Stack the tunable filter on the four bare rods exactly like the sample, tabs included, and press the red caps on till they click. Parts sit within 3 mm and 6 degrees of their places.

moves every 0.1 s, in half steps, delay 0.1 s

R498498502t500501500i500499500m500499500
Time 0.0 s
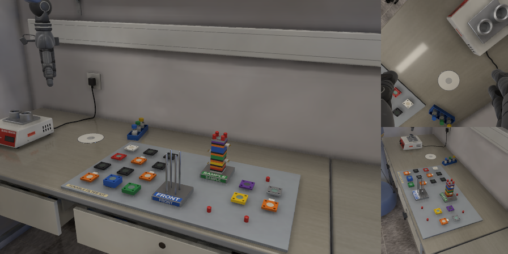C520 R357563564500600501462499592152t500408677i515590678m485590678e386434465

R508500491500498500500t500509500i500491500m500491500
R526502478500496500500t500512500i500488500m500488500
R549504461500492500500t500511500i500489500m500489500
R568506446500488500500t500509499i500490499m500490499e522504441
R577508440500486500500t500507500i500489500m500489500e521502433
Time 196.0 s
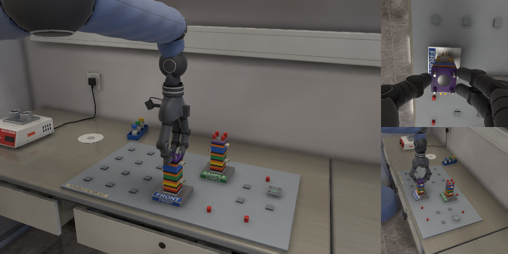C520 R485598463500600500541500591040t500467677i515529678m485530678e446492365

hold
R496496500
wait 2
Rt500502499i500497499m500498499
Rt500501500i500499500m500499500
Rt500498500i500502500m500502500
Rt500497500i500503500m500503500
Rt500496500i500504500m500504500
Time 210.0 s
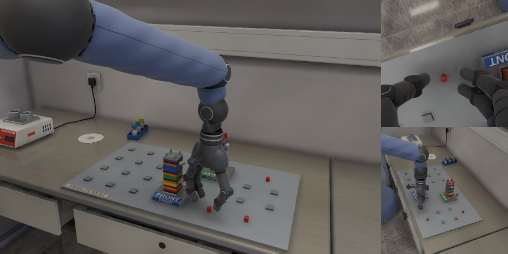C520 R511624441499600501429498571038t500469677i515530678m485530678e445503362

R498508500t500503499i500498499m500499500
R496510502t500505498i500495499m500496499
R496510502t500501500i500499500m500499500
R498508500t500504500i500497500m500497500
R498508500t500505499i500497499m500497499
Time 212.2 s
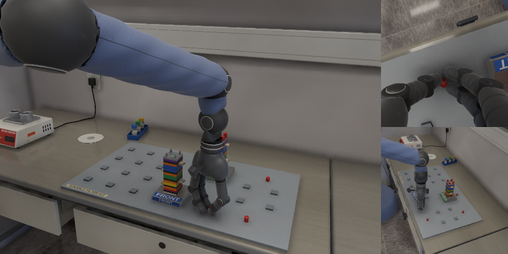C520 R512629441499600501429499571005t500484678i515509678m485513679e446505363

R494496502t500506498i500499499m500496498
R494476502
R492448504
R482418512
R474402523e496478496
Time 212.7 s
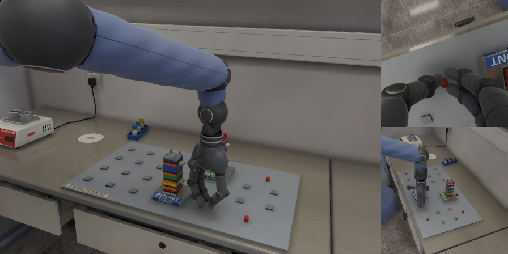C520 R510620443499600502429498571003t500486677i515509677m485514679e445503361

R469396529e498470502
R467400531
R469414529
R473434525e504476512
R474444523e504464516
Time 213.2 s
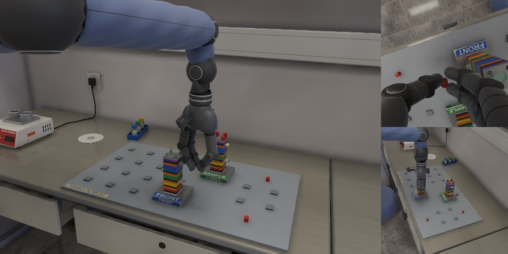C520 R502597450499600502429498571002t500486677i515509677m485514679e444497360

R463448533e502452518
R443456551e507458526
R439474555e511476528
R451496545e510490522
R471508527
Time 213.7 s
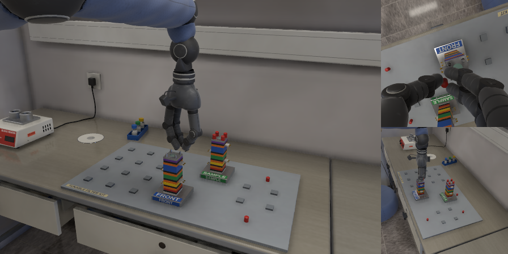C520 R490589462499600501429499571002t500486677i515509677m485514679e445488365

R486506510
hold
hold
hold
hold
R498496502
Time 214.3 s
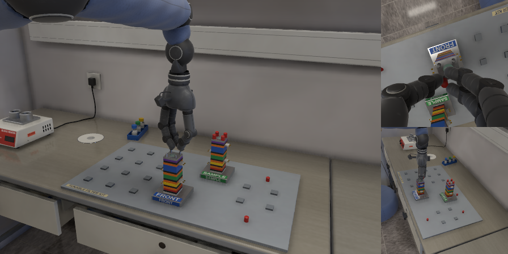C520 R489590463499600502429498571002t500486677i515509677m485514679e445488366

hold
hold
hold
R498500500
R498506498
R498508498
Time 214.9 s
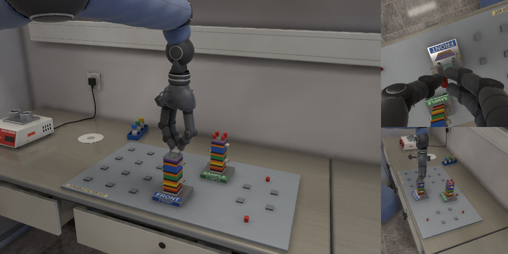C520 R489590463499600502429498571002t500486677i515509677m485514679e445488366

R498506500
R498504500
R496504500
R496502500
hold
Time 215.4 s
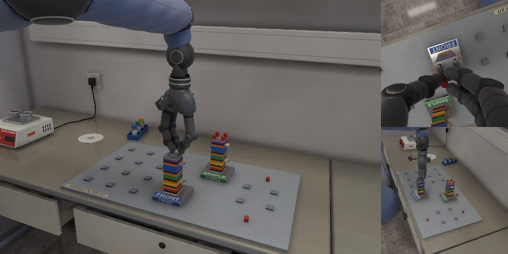C520 R489593463499600502429498571002t500486677i515509677m485514679e446489366

hold
R498498500t500502499
R498500500t500501500m500499500
R496500500t500499500i500501500m500501500
R496496500t500498500i500503500m500502500
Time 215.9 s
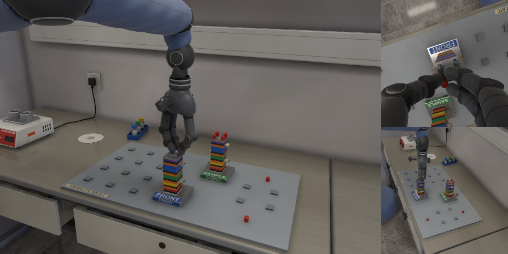C520 R489593463499600502429498571003t500486677i515509677m485514679e446489366

R496490500t500497500i500504500m500503500
R496482502t500496500i500505500m500504500
R494478506t500495500i500508501m500505500
R490478512m500503500
R488484520m500501499
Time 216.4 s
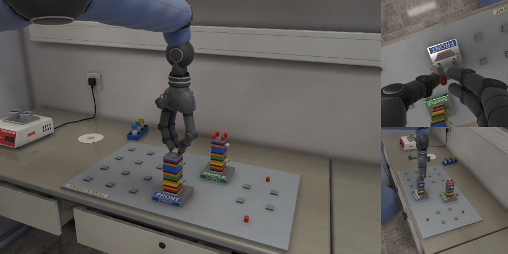C520 R489590464499600502429498571014t500481677i515515678m485519679e446488366

R487488524i500503500
R488494518
R492502508
R496508502
R498510498
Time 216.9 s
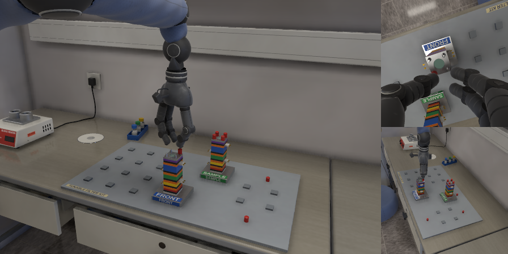C520 R487589468499600502429498571017t500479677i515519678m485519678e447487369

R498514498t500499500e500500500
R496520500e502502504
R496526500
R498528500
R496528500t500497502
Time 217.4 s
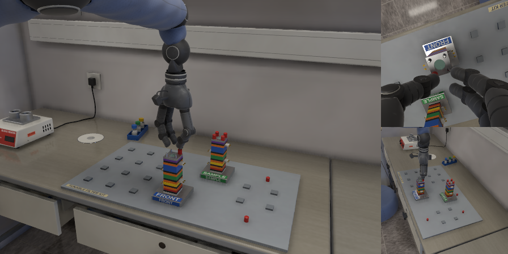C520 R487590468500600501429500571016t500481675i515519678m485519678e447486370

Rt500496503
Rt500495504
hold
Rt500494505
R494516500t500493505
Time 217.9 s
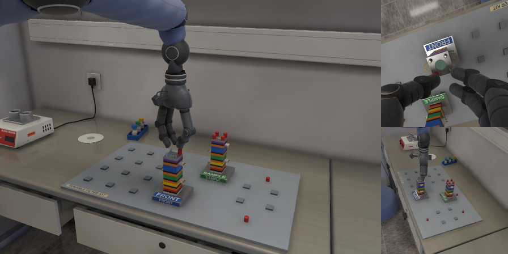C520 R487591468501600500429501571015t500482674i515519678m485519678e447486370

R494506502
R494498502t500493504
R496486500t500493504
R506474492502498502500
R520462482502496502500t500500499
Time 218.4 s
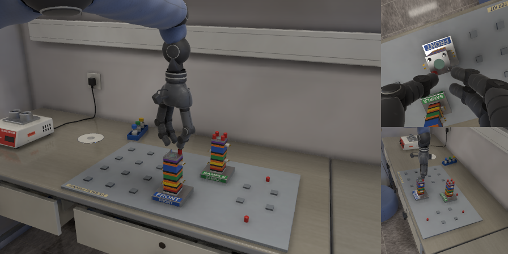C520 R487589468499600501429499571022t500475679i515519678m485519678e447486369

R545468463502492500500t500504497e492498486
R569484444500490500500e492498486
R581500434498488500500t500503498e496504490
R583514436498488498500e500508496
R577532438500488498500e504512502
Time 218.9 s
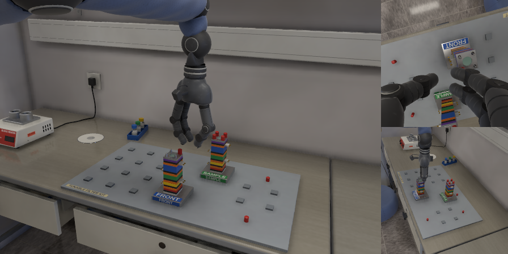C520 R504585455498600502423497564018t500479677i515519678m485519678e445486366

R571546442500488498500
R565560449498490498500
R557570455498490498500
R555578457500490496500
R553582457500492496500
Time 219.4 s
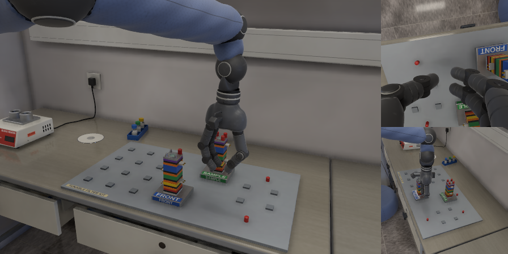C520 R523601441497600501417497556018t500479676i515519678m485519678e447491368

R549580459500492498500e519522530
R547576463500492498500e519522532
R537558471500494496500e517528526
R524540479e510530514
R510518490e506522508
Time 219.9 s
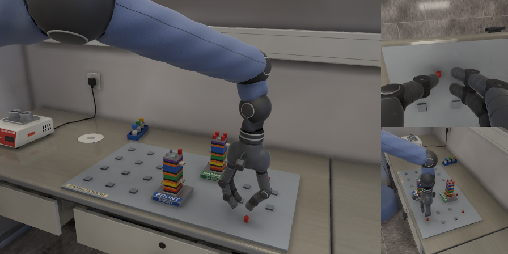C520 R536620430497600501414497550018t500479676i515519678m485519678e451497374

hold
hold
hold
R498508504
R500522506e510520518
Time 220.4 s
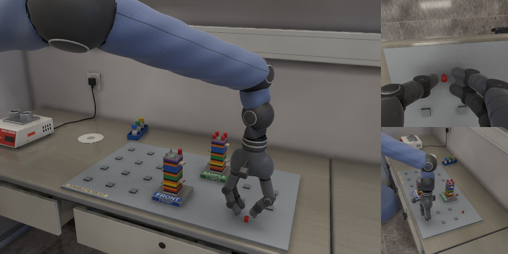C520 R537622430499600501414498550018t500479676i515519678m485519678e451498374

R500526504e510528516
R496524502e508528512
R496518500e506522510
R496512500e504520506
hold
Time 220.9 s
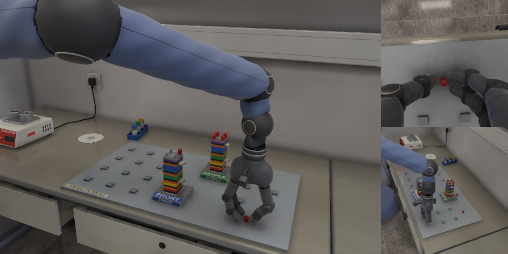C520 R537629431498600501414498550018t500479676i515519678m485519678e452503375

hold
hold
R498498500t500503500i500496500m500496500
Rt500504500
Ri500495500m500496500
Rt500505500i500495500m500495500
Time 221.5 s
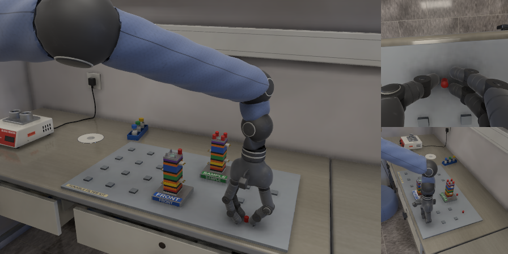C520 R537629430499600501414499551014t500480677i515517678m485516678e452504375

Rt500505500i500495500m500495500
Rt500505500i500495500
Rt500506500i500495500m500495500
Rt500502499i500495500m500499500
Rt500504498i500500499m500499499
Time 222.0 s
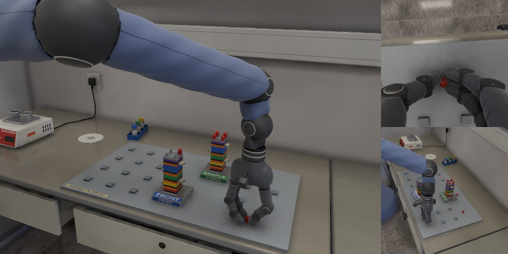C520 R537629430499600501414499551006t500483678i515510678m485512679e452504374

Rt500504498i500500499m500498499
R494498500t500505499m500497499
R492478502t500505499
R486456504i500499500
R468436515t500503499
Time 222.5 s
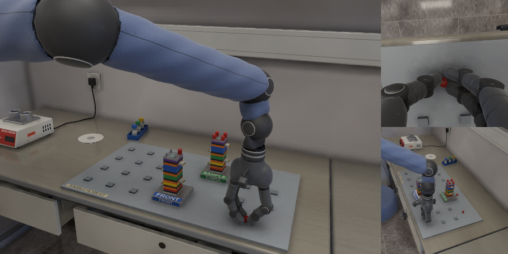C520 R537627431499600501414499550004t500485677i515509677m485513679e451503373

R451428523
R435428531
R429434536
R425436538e488486480
R427438536e490486484
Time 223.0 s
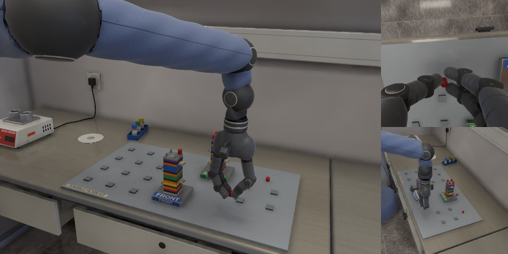C520 R522609438500600501414499550003t500485677i515508677m485513679e446500363

R435444533e492488488
R441452529
R445454527e496480498
R443452527e496466502
R441452527e494462500
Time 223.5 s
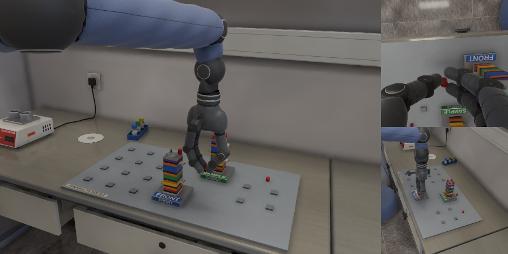C520 R506596446500600501414499551003t500485677i515508677m485513679e443495359

R435456531e494464500
R427464536e496468504
R433482534e498482502
R451502525
R470510513
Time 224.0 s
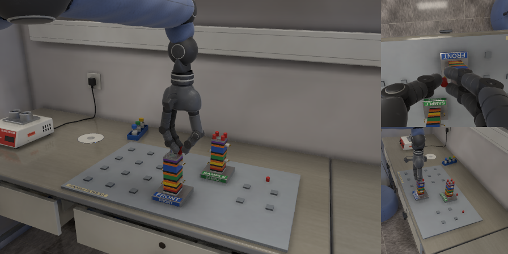C520 R489588455500600501414499550003t500485677i515508677m485513679e442488359

R486504504
hold
hold
hold
R498502504
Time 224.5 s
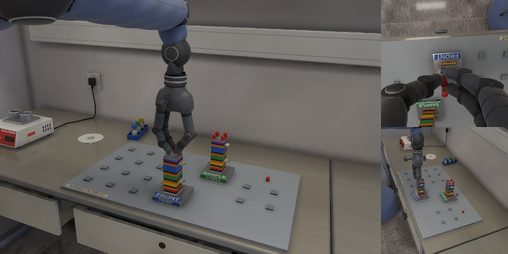C520 R486589456499600501414498550003t500485677i515508677m485513679e442488359

R498508504
R498508502
R498506502
R496504500
R496504500
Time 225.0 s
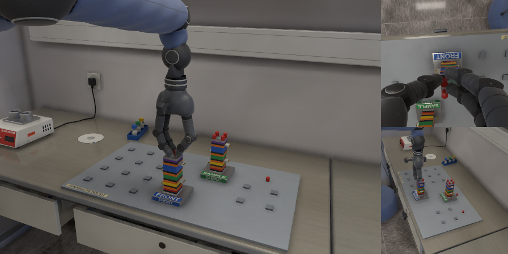C520 R487592457498600501414498550003t500485677i515508677m485513679e442489360

R496502500
hold
hold
R496498500t500502499
R496500500t500501500m500499500
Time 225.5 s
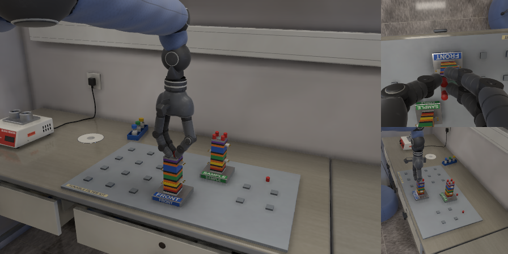C520 R487593457499600501414498550003t500485677i515508677m485513679e442489360

Rt500499500i500501500m500501500
R498496500t500498500i500503500m500502500
R498490500t500497500i500504500m500504500
R496482502t500496500i500505500m500505500
R492478504t500495500i500508501m500506500
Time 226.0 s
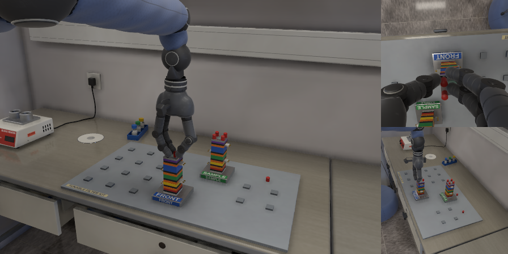C520 R486592457498600501414498550010t500481677i515511677m485516679e442489360

R488478510t500497500i500507501
R482482514t500499499i500506500m500502499
R480488516i500503500
R484496512
R490502508
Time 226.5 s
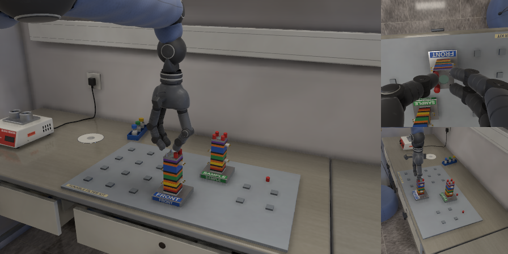C520 R483589460499600501414498550018t500479676i515519678m485520678e443488361

R496506504e502496506
R498510500
R498510498
R498514498t500499501
R498520498
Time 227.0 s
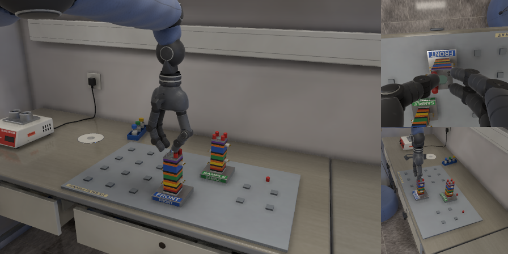C520 R483590460499600501414499550016t500481675i515519678m485520678e443487362

R498524498t500497502
Rt500496503
Rt500495504
Rt500494504
Rt500493505
R494520500t500492505
R494512500t500491505
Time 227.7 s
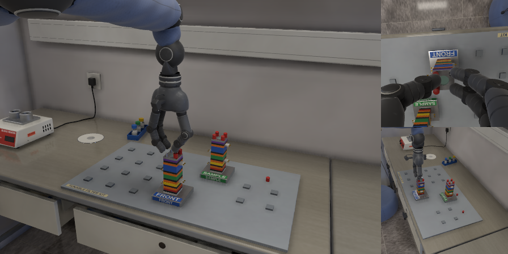C520 R484591460500600500414500551014t500483675i515519678m485520678e443487363

R494504502t500490505
R494496502502498504500
R496486502502500504500t500491504
R502474508502510502500
R510464518502522500500t500501499
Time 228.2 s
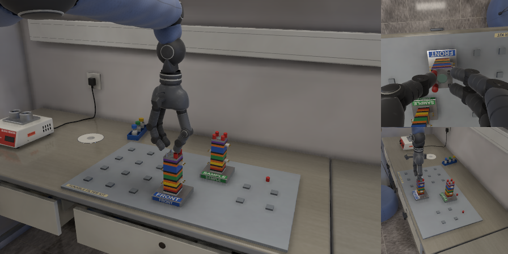C520 R484588461499600501415498553024t500473680i515519678m485520678e443486363

R521470532500536500500t500505497e513474532
R531482543500550500500t500506497e519470548
R539492549500556500500e523478556
R539498547500556500500e523488553
R539496547502556500500e521488552
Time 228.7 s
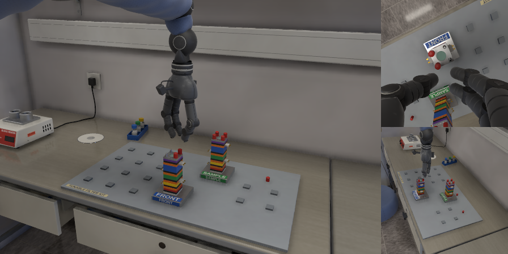C520 R493584472499600501447498585018t500478677i515519678m485520678e448479376

R537496545502556498500e519488552
R535496545500558498500
R537496549500558498500
R539498549500556498500
R537498547502556498500
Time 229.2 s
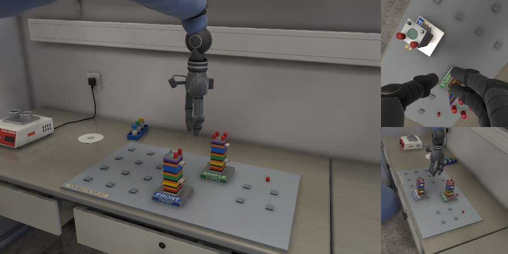C520 R504584485500600501498499600018t500479677i515519678m485520678e453477391

R537496547502558498500e517502558
R537496545500558498500e515498562
R539496549500558498500e515500566
R537498549500556498500
R537496549502556498500
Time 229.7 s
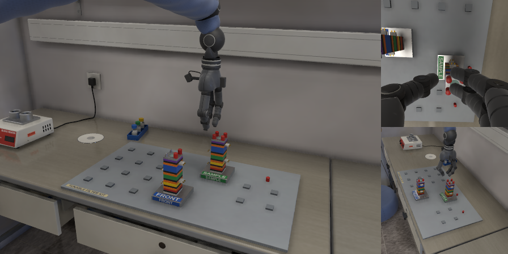C520 R516584498501600501551499586018t500479677i515519678m485520678e457476408

R539500547502558498500
R539506545500558498500
R537514549500558498500e514520576
R537534547500556498500e512526574
R535552543500552498500
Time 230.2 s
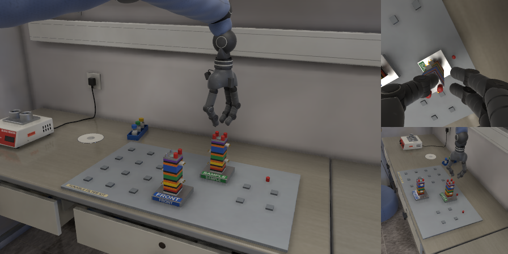C520 R527588511501600500588499547018t500479677i515519678m485520678e461480426

R525578533502540498500
R514596520502524498500
R504604506502510498500e511562524
R498600502e508558520
R494578500e506548514
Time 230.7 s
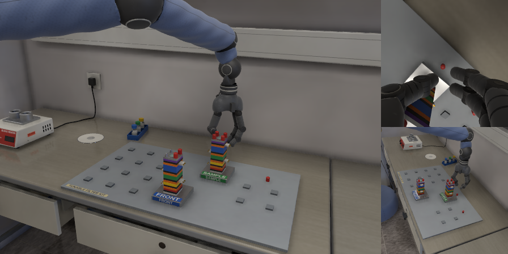C520 R532614517501600500596499528018t500479677i515519678m485520678e463495436

R494554498
R496524498
hold
R498496500
hold
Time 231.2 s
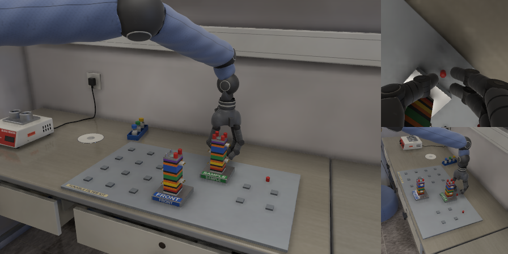C520 R531622516502600501596498528018t500479677i515519678m485520678e464499436

R496498502
R494508504
R492518506
R492524506
R492524504
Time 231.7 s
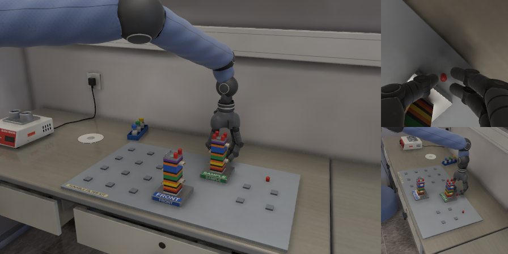C520 R531626518502600501596498528018t500479677i515519678m485520678e464501437

R494518500
R496510500
R498502500
hold
hold
Rt500506499i500496500m500495500
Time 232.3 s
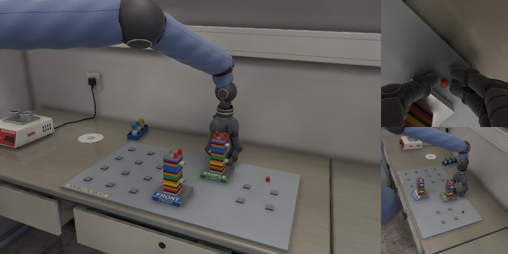C520 R530629518502600501596498528018t500479677i515519678m485520678e464503437

hold
hold
R496498500t500505500i500496500m500495500
Rt500504500i500496500m500495500
Rm500495500
Rt500499500i500496501m500500499
